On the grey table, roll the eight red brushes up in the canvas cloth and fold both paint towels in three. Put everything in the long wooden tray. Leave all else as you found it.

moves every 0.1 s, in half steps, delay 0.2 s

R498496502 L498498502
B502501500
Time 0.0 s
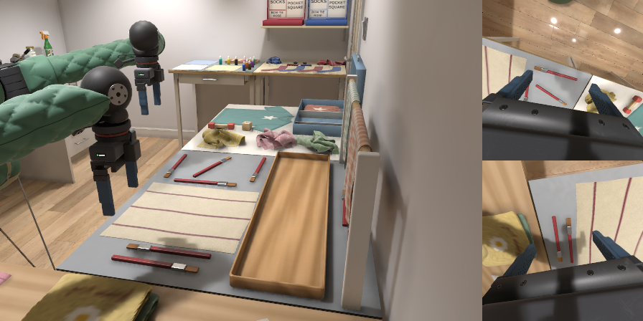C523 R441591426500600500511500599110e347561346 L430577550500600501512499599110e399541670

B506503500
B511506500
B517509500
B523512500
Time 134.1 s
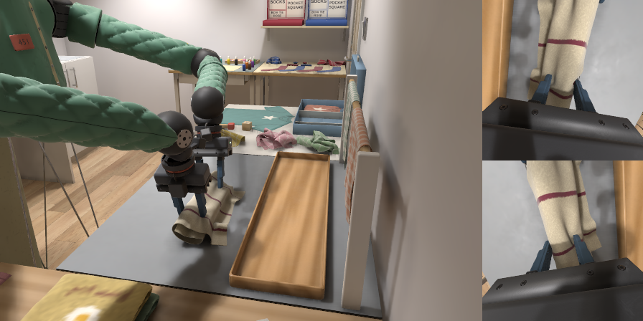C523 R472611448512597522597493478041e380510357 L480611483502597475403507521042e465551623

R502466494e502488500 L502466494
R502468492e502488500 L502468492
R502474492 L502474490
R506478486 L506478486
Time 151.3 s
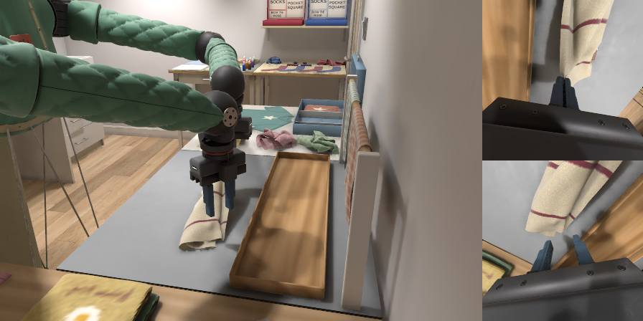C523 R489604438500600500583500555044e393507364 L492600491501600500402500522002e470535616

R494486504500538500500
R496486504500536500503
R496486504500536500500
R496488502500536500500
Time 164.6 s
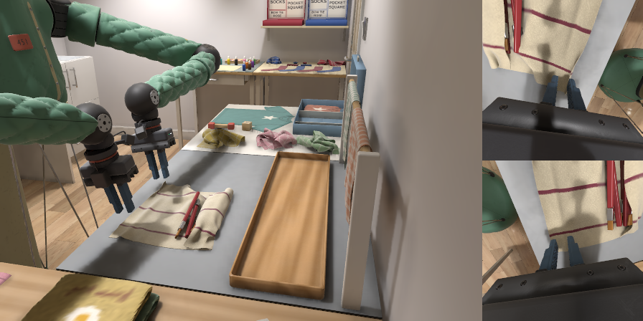C523 R436611451518598506596484478023e360514350 L448611497515598487404518521021e465548628

R588484496504500514500 L572488494500500514500
R586486496504500512503 L572488496500500514504
R582488496504500510500 L568490496498500512500
R570488498502500508500 L560490496498500510500
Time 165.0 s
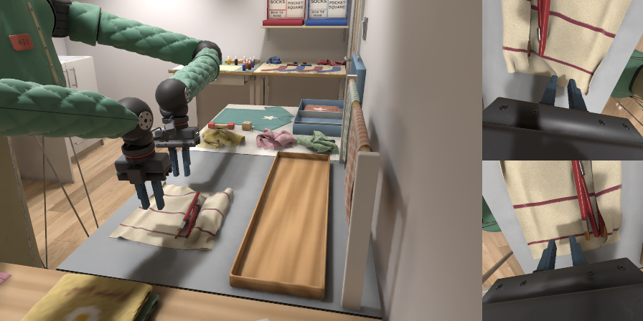C523 R456608450507599509597495478029e373512354 L465609496502599487403505522025e466545629

R554490500502500506500e552492522 L544492498498500508500
R534492500500500504500e536498516 L528494500500500506500
R516494500500500502500e522502510 L512496502
hold
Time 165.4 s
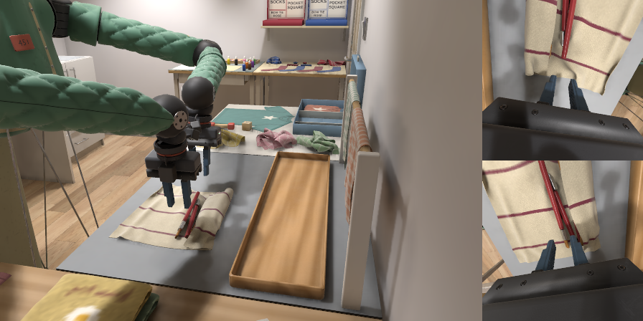C523 R467607449503599510598500478029e382511358 L473609495497599486402500522025e466544629

hold
hold
R502498494502498498500 L498498496502498500500
R506498486504494498496 L496502488504498498500
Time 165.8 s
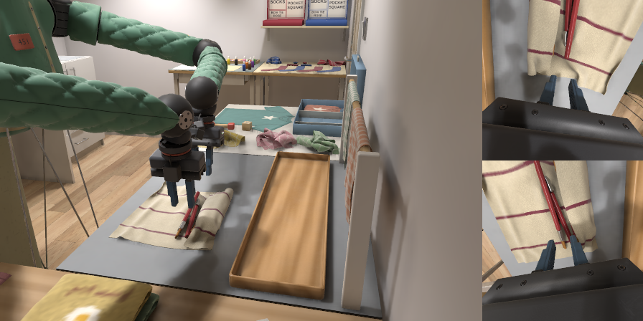C523 R467607449503599511598500478029e382511358 L473608495497599487402500522025e466544629

R510498474506490498500 L492506476506496498500
R512496468508488496493 L490508470510494498500
R514496466508488496500 L490510466512494498500
R514496466508488496500 L490512468510496498500
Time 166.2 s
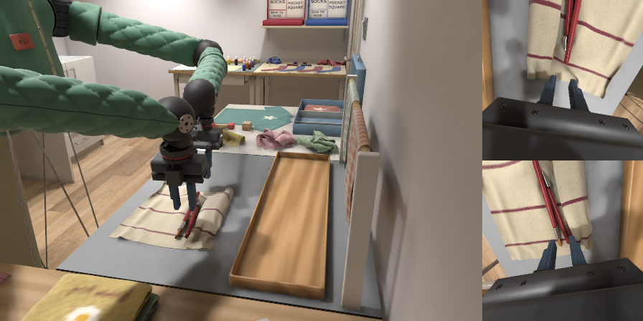C523 R469607444503599515599499484021e378511356 L473610491498600491402500519025e467544622

R512496474506490496500 L490512474508496498500
R508496482506492496500 L494512482506496498500
L496510488504498498500
L496512496
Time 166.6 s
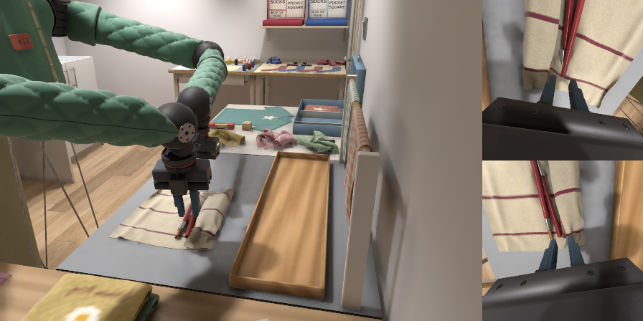C523 R472607438505598521600497492021e374512354 L471613485500600498401500515025e468545612

R498496502 L496514498502500500500
L498516498
L498514498
L498512498500500498500
